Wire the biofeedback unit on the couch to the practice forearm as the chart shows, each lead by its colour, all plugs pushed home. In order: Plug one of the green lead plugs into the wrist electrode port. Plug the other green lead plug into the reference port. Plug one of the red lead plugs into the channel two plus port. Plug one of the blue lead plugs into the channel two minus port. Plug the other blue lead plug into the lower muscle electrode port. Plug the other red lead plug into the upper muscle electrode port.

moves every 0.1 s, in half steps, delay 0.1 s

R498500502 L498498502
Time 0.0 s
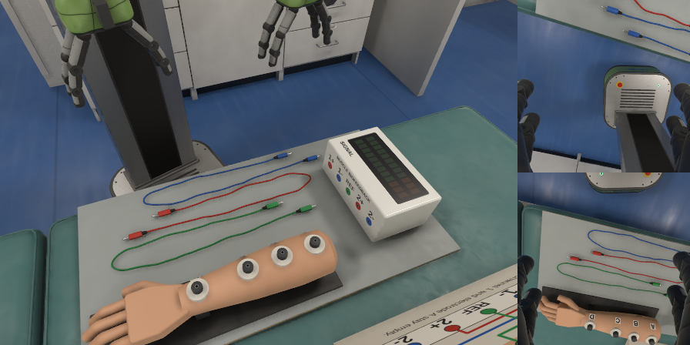C550 R441577367500600500581500559126t518426647i518574647m482574647r482426647e383536413 L516589415500600500419500441126t518574647i518426647m482426647r482574647e465545469

hold
Re500498500 Le502512498
hold
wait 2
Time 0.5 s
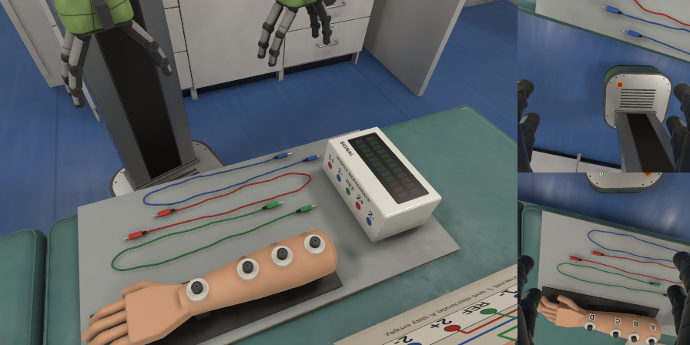C550 R441577367500600500581500559126t518426647i518574647m482574647r482426647e383536413 L516589415500600500419500441126t518574647i518426647m482426647r482574647e465547468

hold
B501501499
B506508491
L500500500 B515520480
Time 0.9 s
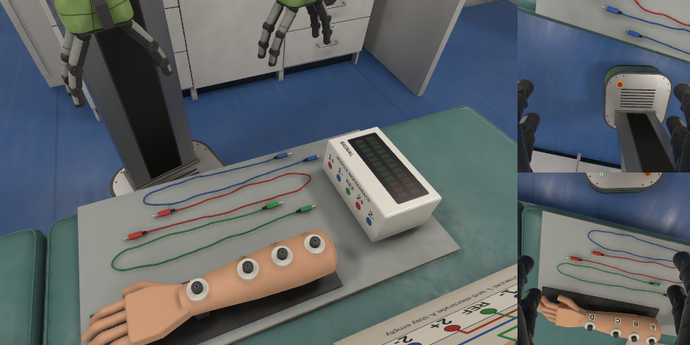C550 R441577366500600500581500558126t518426647i518574647m482574647r482426647e384536413 L517588414500600500419500442126t518574647i518426647m482426647r482574647e467547468

B524533467
R514500501 B531541458
B535546453
B537548452
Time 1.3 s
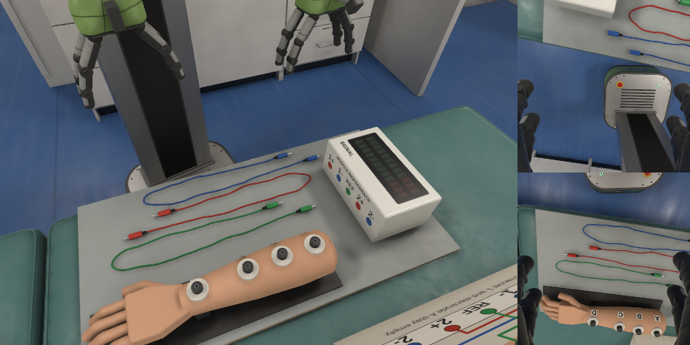C550 R450577363500600500587500549126t518426647i518574647m482574647r482426647e399536415 L531589402500600500413500451126t518574647i518426647m482426647r482574647e487547461

B535545454
B529538460
B521527471
B511515484
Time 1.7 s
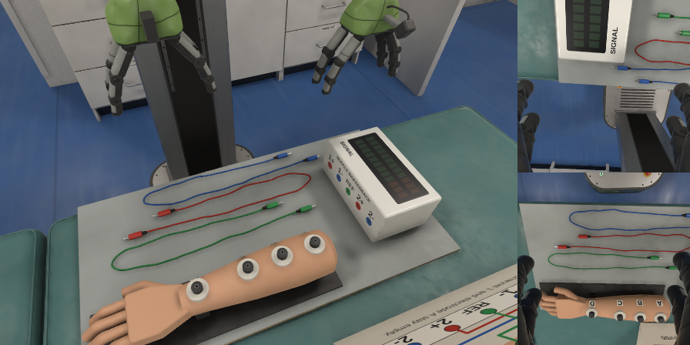C550 R461577357499600500592500538126t518426647i518574647m482574647r482426647e414536417 L545589387500600501408500462126t518574647i518426647m482426647r482574647e507547451

hold
hold
hold
hold
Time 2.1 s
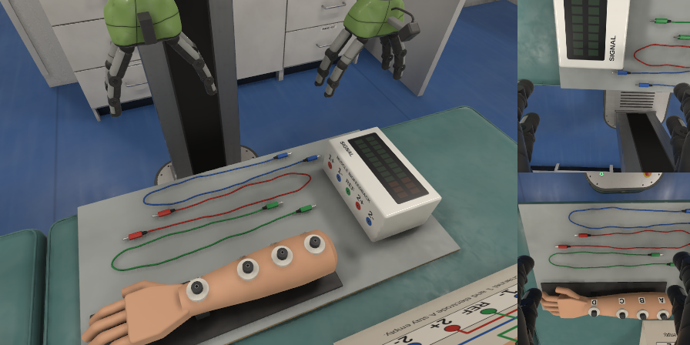C550 R459577358500600500593500538126t518426647i518574647m482574647r482426647e415536417 L544588386500600500407500462126t518574647i518426647m482426647r482574647e508547451

hold
hold
hold
hold
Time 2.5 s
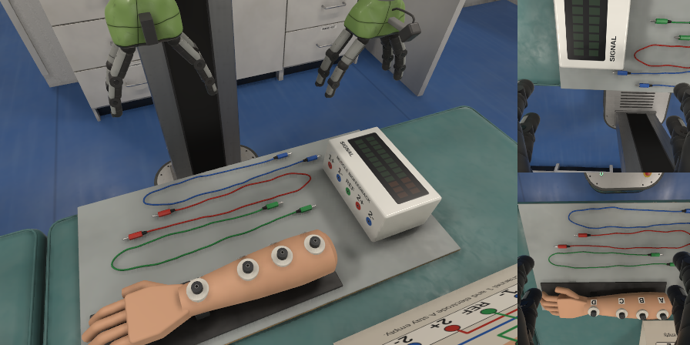C550 R460577357500600500593500538126t518426647i518574647m482574647r482426647e415536416 L545589386500600500407500462126t518574647i518426647m482426647r482574647e508547450

hold
hold
hold
hold
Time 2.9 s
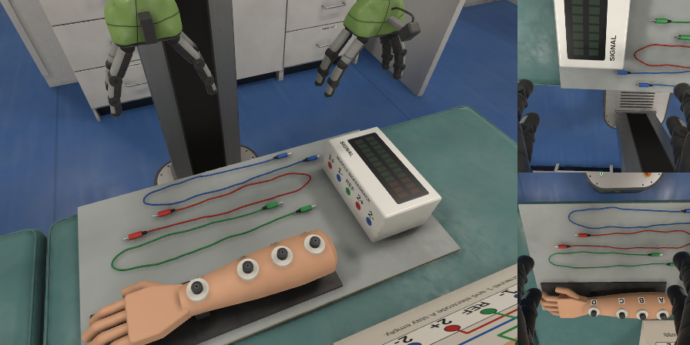C550 R460577358500600500593500538126t518426647i518574647m482574647r482426647e415536416 L545589386500600500407500462126t518574647i518426647m482426647r482574647e508547450

hold
hold
hold
hold
hold
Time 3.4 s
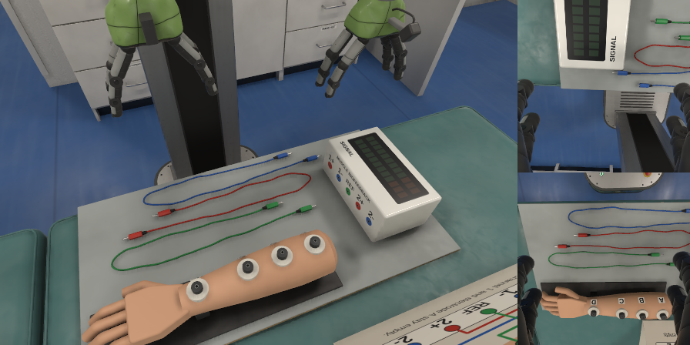C550 R460577357500600500593500538126t518426647i518574647m482574647r482426647e415536416 L545589386500600500407500462126t518574647i518426647m482426647r482574647e508547450

hold
L490500496500510500500t500497500i500503500m500503500r500497500
L480500487500520500500t500492500i500509500m500509500r500491500e500494498
L473500481500530500500t500488500i500512500m500512500r500488500e500494496
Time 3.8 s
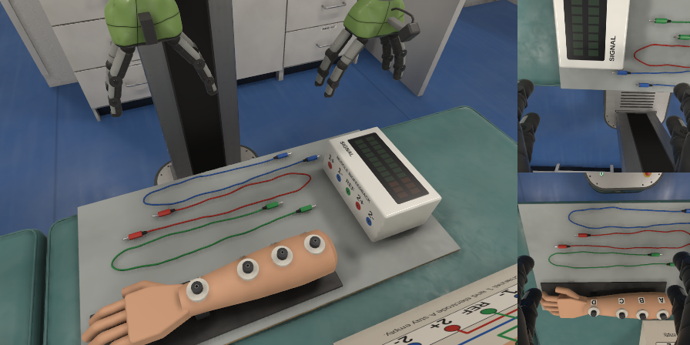C550 R460577358500600500593500538126t518426647i518574647m482574647r482426647e415536416 L544589385500600500406500467126t518572647i518428647m482428647r482572647e508546450

L469500479500534500500t500489500i500511500m500511500r500489500
L467500479500536500500t500492500i500511500m500511500r500489500
L465500479500538500500t500494500i500511500m500511500r500489500
L465500477498538500500t500495500i500511500m500511500r500489500
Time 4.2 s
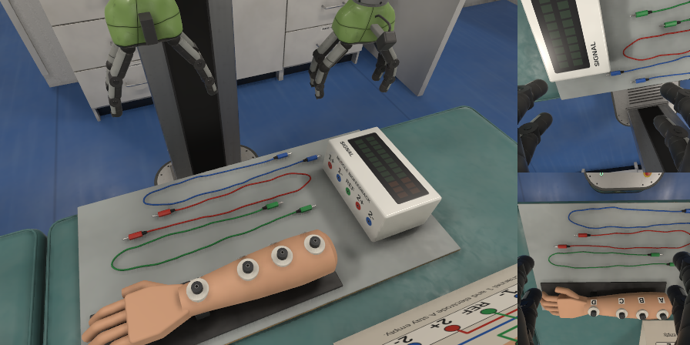C550 R460577358500600500593500538126t518426647i518574647m482574647r482426647e415536416 L538589380500600501400501491101t518559647i518442647m482442647r482558647e509546448

L467500477498536500500t500495500i500511500m500511500r500489500
L467498479500536500500t500493499i500511496m500511496r500489496
L467500479500538502500t500492500i500511492m500511492r500489492
L465500477500538502500t500491500i500512487m500512487r500488487
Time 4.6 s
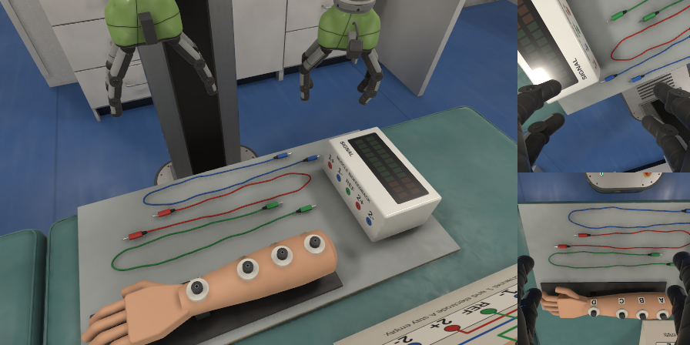C550 R460577358500600500593500538126t518426647i518574647m482574647r482426647e415536416 L531589375501600501402501518079t518552647i518456645m482456645r482544645e509547445

L465500477498536500500t500491497i500512487m500512487r500488487
L465500477498536500500t500491493i500511491m500511491r500489491
L467500479500538500500t500491490i500511496m500511496r500489496
L467498479500538500500t500489487i500510499m500510499r500490499e499506480
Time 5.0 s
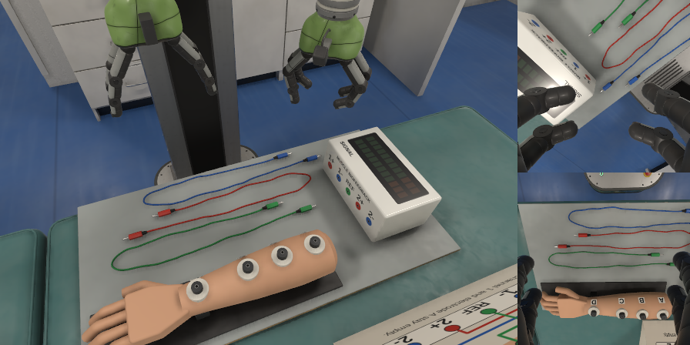C550 R460577357500600500593500538126t518426647i518574647m482574647r482426647e415536416 L524590370501600500410501543053t518540642i518471631m482471631r482529631e509547442

L467498477500536500500t500489490i500505499m500505499r500495499e497508480
L467500477500536502500t500491494i500505500m500505500r500495500e497506480
L467500477500538502500t500494498i500505500m500505500r500495500
L467500479498538500500t500495500i500504500m500504500r500496500
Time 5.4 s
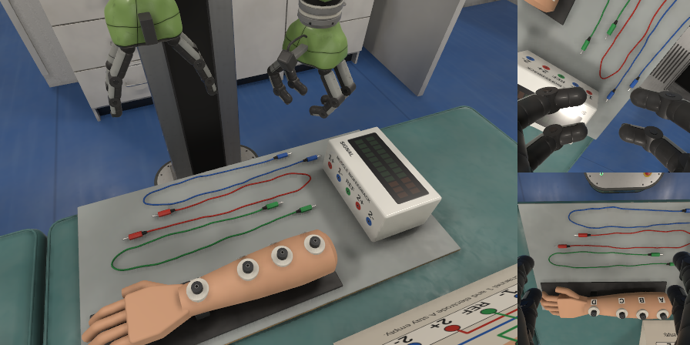C550 R460577357500600500593500538126t518426647i518574647m482574647r482426647e415536416 L517590364501600500425500566033t518527631i518478631m482478631r482522631e508548437

L465498479498536500500t500495500
L467500479500536500500t500493500
L467500477500536502500
L471500481500534502500t500499499i500503499m500503499r500497499
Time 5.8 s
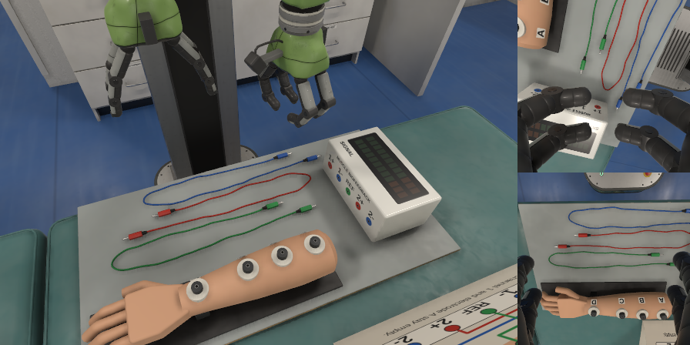C550 R460577358500600500593500538126t518426647i518574647m482574647r482426647e415536416 L510590359501600500445500584023t518521631i518482631m482482631r482518631e507549432

L477498485500528500500t500497497i500509496m500509496r500491496
L486500491500516500500t500499499i500502499m500502499r500498499
L494498498t500499501i500498501m500498501r500502501
Lt500500502
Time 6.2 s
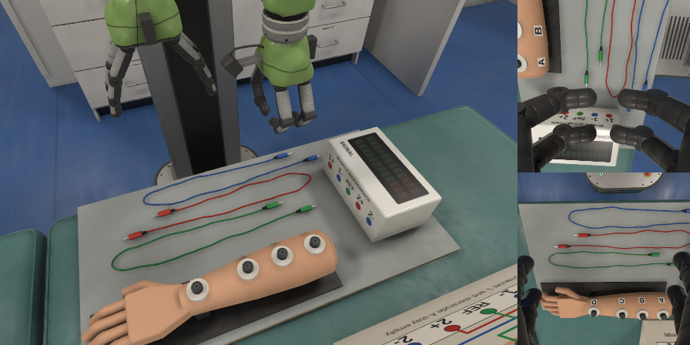C550 R460577357500600500593500538126t518426647i518574647m482574647r482426647e415536416 L506590356501600500460500591016t518518629i518486629m482486629r482514629e506548430

hold
hold
hold
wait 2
L500498504
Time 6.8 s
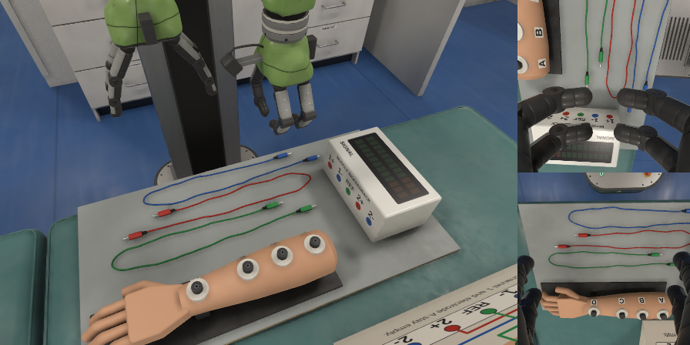C550 R460577357500600500593500538126t518426647i518574647m482574647r482426647e415536416 L506590356500600500459500591020t518518631i518482630m482482630r482518631e506548430

hold
hold
hold
R500502502 L500502500
R500510502 L500510500e500520498
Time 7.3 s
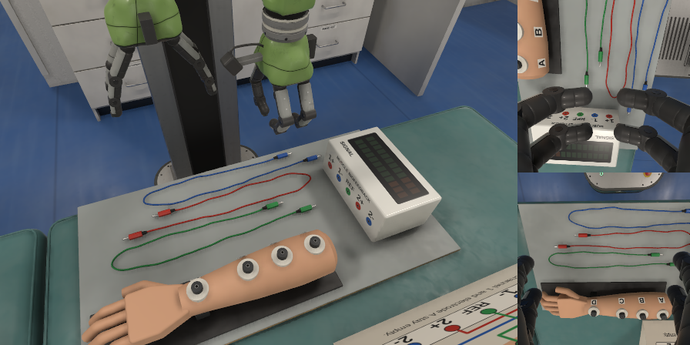C550 R460577358500600500593500538126t518426647i518574647m482574647r482426647e415536416 L506590356500600500459500591020t518518631i518482630m482482630r482518631e506549430

R500524502e500510498 L500524502e500532498
R500536502e500536500 L500538504e500542500
R500544502e502552498 L500544502e500546500
R500556502e500560500 L500556502e500556502
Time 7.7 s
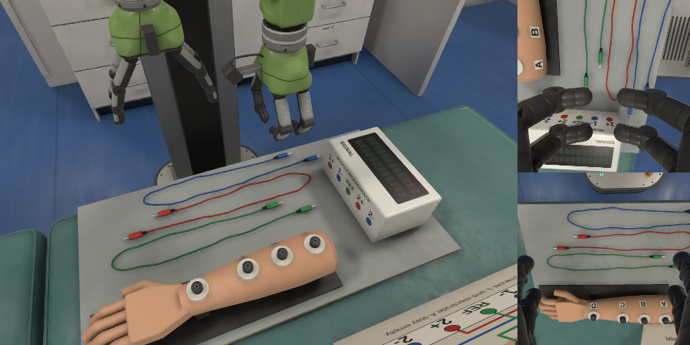C550 R460583358500600500593500538126t518426647i518574647m482574647r482426647e415543416 L506596356500600500459500591020t518518631i518482631m482482631r482518631e506557430

R500560502e500556500 L500560500e500556502
R500554502e500552500 L500552502e500550502
R500546502e500546500 L500546502e500546502
R500540502e500542500 L500540502e500544500
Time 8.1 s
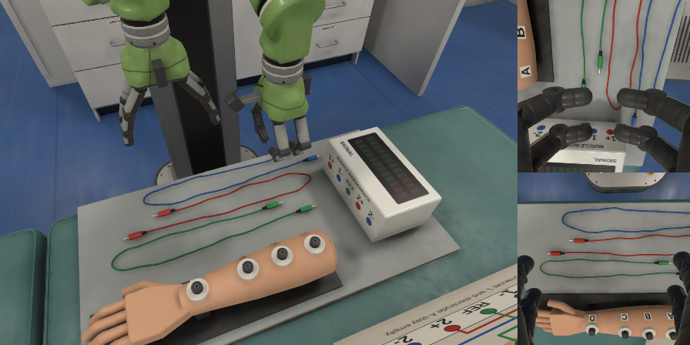C550 R460595357500600500593500538126t518426647i518574647m482574647r482426647e415554417 L506608356500600500459500591020t518518631i518482631m482482631r482518631e506567430

R500542502e500544500 L500542502e500544500
R500542502e500544498 L500540502e500544500
R500544502e500546500 L500544502e500544502
R498544502e500546500 L500544502e500546502
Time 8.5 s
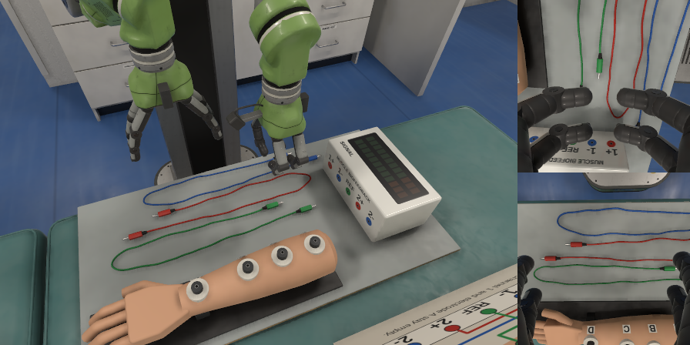C550 R460604358500600500593500538126t518426647i518574647m482574647r482426647e415563417 L506617356500600500459500591020t518518631i518482631m482482631r482518631e506577430

R498544502e500546500 L500546502e500546500
R500544500e500544498 L500544502e500546500
R500542500e502542498 L500542502e500544500
R500534502e502538498 L500534500e500540500
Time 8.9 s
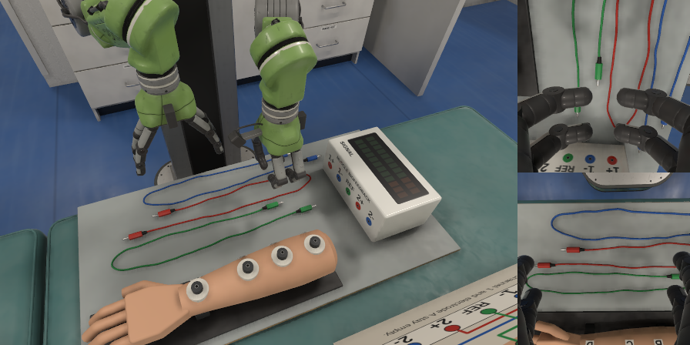C550 R460614357500600500593500538126t518426647i518574647m482574647r482426647e415573417 L506626356500600500459500591020t518518631i518482631m482482631r482518631e506586430

R500522502e500528498 L500522500e500530498
Re500514498 Le498516498
hold
hold
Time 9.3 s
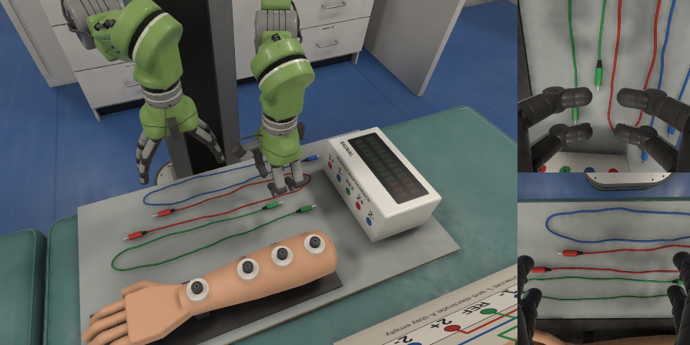C550 R460617357500600500593500538126t518426647i518574647m482574647r482426647e415576416 L506630356500600500459500591020t518518631i518482631m482482631r482518631e506590430

hold
hold
L488522496500502500500
L474546487500504500500
R500500502 L467566481500506500500
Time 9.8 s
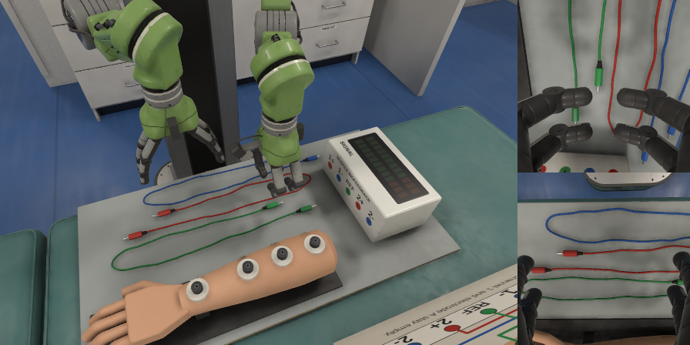C550 R460617357500600500593500538126t518426647i518574647m482574647r482426647e415576416 L505633355500600500460500592020t518518631i518482631m482482631r482518631e505592429

L465572479498506500500
L473566485498506502500
L482552491
L492536498
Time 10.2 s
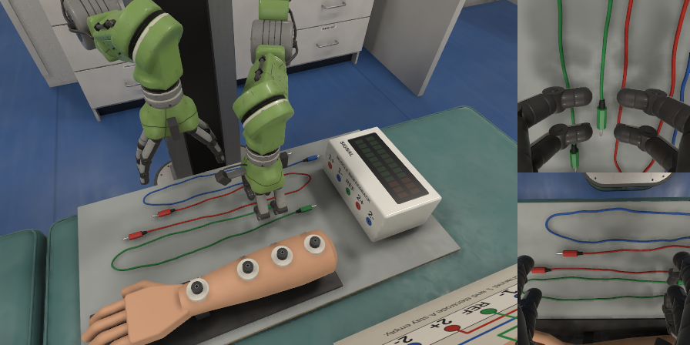C550 R460618357500600500593500538126t518426647i518574647m482574647r482426647e415576416 L499647351500600501464499593020t518518631i518482631m482482631r482518631e504595427

L498524502
L500512502
hold
hold
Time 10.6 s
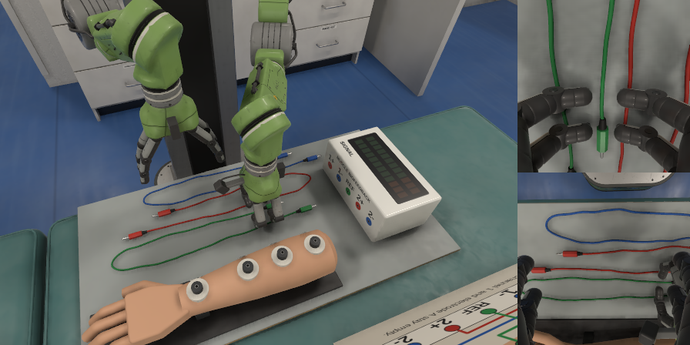C550 R460617358500600500593500538126t518426647i518574647m482574647r482426647e415576416 L498651351500600500464500593020t518518630i518482631m482482631r482518630e504596427

hold
Lt500494501i500505500m500505500r500496501
hold
Lt500499501i500505500m500505500
R500500500 Lt500501500i500505500m500505500r500496501
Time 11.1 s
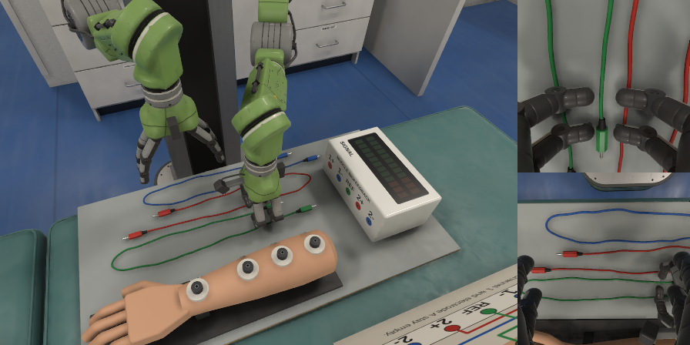C550 R460617358500600500593500538126t518426647i518574647m482574647r482426647e415576416 L498651351499600500464500593012t518514631i518486631m482486631r482516630e504596427

Li500505500m500505500r500500501
Li500505500m500505500
Li500505500m500505500
Li500505500m500505500r500500501
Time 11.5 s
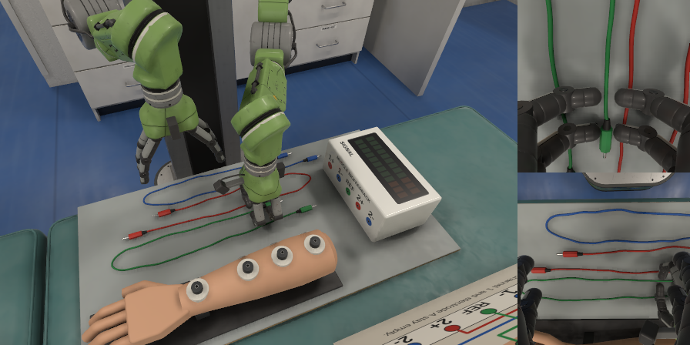C550 R460617358500600500593500538126t518426647i518574647m482574647r482426647e415576416 L498651351500600500464500593009t518516630i518491631m482491631r482518630e504596427

Li500505500m500500499r500501501
Li500505500m500499500
Li500505500
Lt500491496i500510493m500512493r500490496
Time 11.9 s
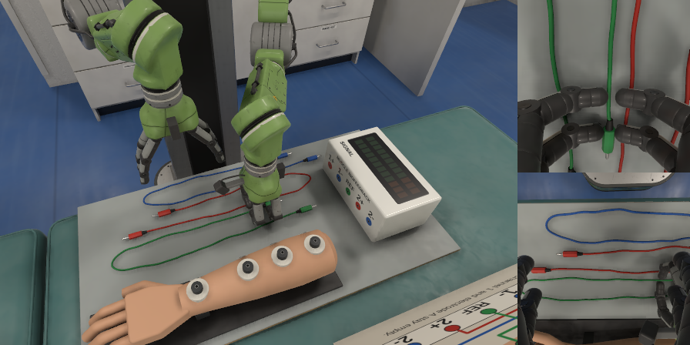C550 R460618358500600500593500538126t518426647i518574647m482574647r482426647e415576416 L498651351500600500464500593004t518517630i518497631m482492631r482518629e504596427

Lt500484491i500518484m500523484r500479489
Lt500479486i500523476m500529476r500471481
L500496500m500526478r500471482
L500484500t500481487i500524478
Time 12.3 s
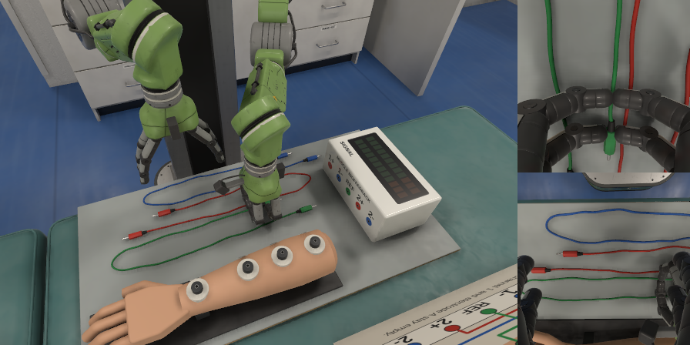C550 R460617358500600500593500538126t518426647i518574647m482574647r482426647e415576416 L498651351500600500464500593000t518513629i518500629m482497629r482518628e504596427

L500468500t500481487m500527478r500471482
L500452502t500480487i500525478r500471481
L500458504t500480486m500528476r500470480
L500478502i500526476m500529476
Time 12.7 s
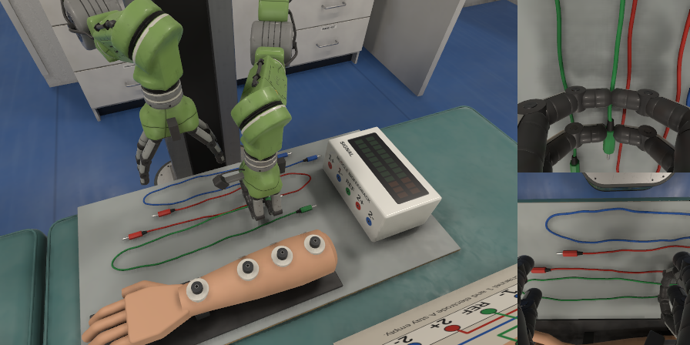C550 R460618357500600500593500538126t518426647i518574647m482574647r482426647e415576416 L498644351500600500464500593000t518512630i518499630m482496630r482517629e504594427

L500494502t500480485i500527475m500529475
Lr500469479
Lm500529474
hold
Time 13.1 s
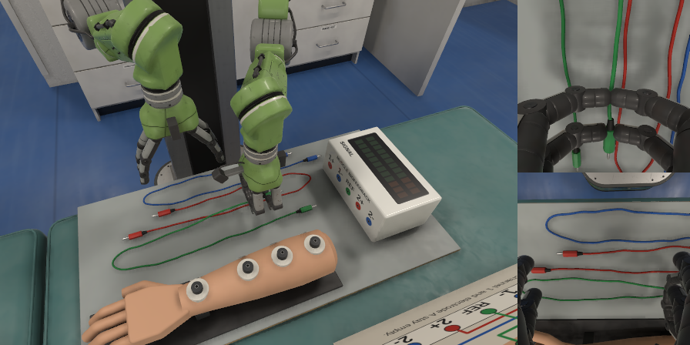C550 R460618357500600500593500538126t518426647i518574647m482574647r482426647e415576416 L498643351500600500464500593000t518511631i518499630m482496631r482517630e504593427

Lt500480485
L498496498498500502500
L494486490496496510500r500469478
L493474480491492520500i500528474
L491464472489490530500
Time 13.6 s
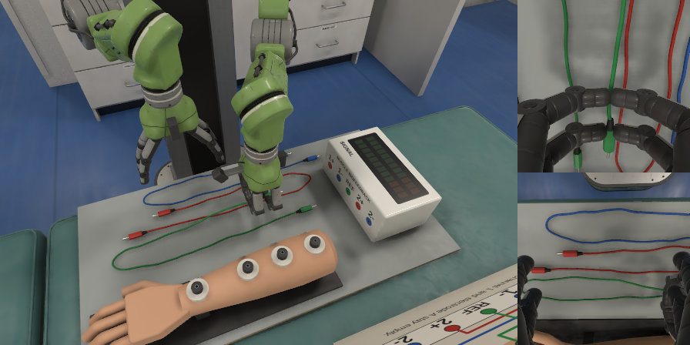C550 R460618358500600500593500538126t518426647i518574647m482574647r482426647e415576416 L497641349495600498462500593000t518511631i518499630m482496631r482516630e505593426

L487460469487488534500t500479484
L487460465485488533500
L485462465483488533500m500530474
L485462463483488535500
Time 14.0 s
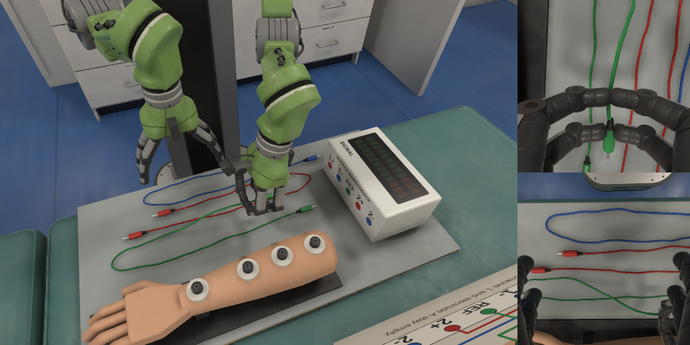C550 R460618357500600500593500538126t518426647i518574647m482574647r482426647e415576416 L495634343476596488455500590000t518511631i518499631m482496631r482516630e507592425

L483464463481488533500
L484466461481486533500m500530473
L484466461481486533500
L484466461479488533500
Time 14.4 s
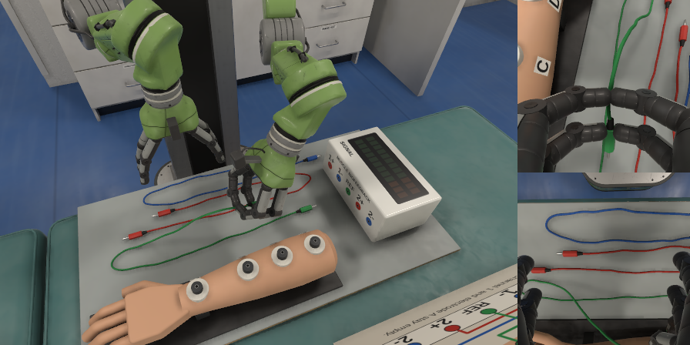C550 R460618357500600500593500538126t518426647i518574647m482574647r482426647e415576416 L490626333454584471446500584000t518511632i518499631m482496631r482517631e510592425

L484468461477488531500
L482470461477486531500
L482470459477486531500
L482470461477488529500
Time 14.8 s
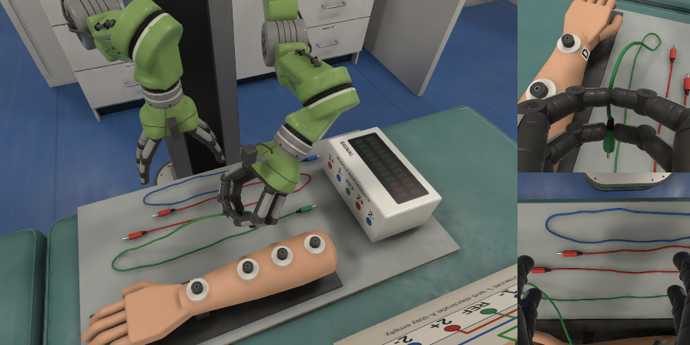C550 R460618357500600500593500538126t518426647i518574647m482574647r482426647e415576416 L486618324440566454439500579000t518511632i518499630m482496631r482517631e511594427

L480470461475488529500
L480470459473486529500
L480472459473486529500
L480472459473486529500
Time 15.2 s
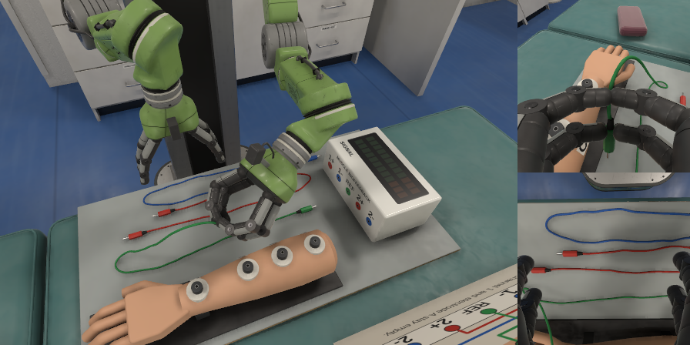C550 R460618357500600500593500538126t518426647i518574647m482574647r482426647e415576416 L483612314434544439432500573000t518511632i518500630m482496631r482517631e511596428

L478472459473488529500
L476474459473488527500r500468477
L474480459473486525500
L472490459473488523500t500478482
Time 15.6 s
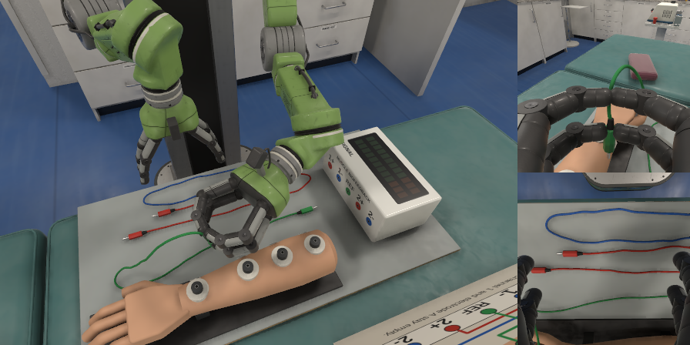C550 R460618357500600500593500538126t518426647i518574647m482574647r482426647e415576416 L478605305434518427426500567000t518511632i518500630m482496631r482516631e509598427

L474502461477490519500
L479512471486492511500
L485516483494496506500
L490510494
